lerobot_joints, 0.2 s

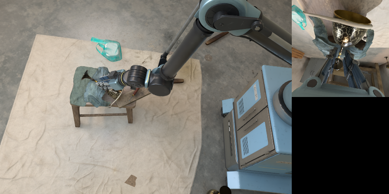R joints 6 66 166 -12 46 18, 1079 -120 405, 66 -22 -72, 31 95 0, 26. Camera 899 480 1436, -3 -47 -88, -99 -9 8
{"j1.pos": 5.6, "j2.pos": 65.6, "j3.pos": 165.8, "j4.pos": -12.1, "j5.pos": 46.4, "j6.pos": 17.7, "grip.pos": 22}

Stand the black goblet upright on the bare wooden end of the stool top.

{"j1.pos": 5.6, "j2.pos": 66.0, "j3.pos": 165.9, "j4.pos": -12.1, "j5.pos": 46.4, "j6.pos": 17.7, "grip.pos": 22}
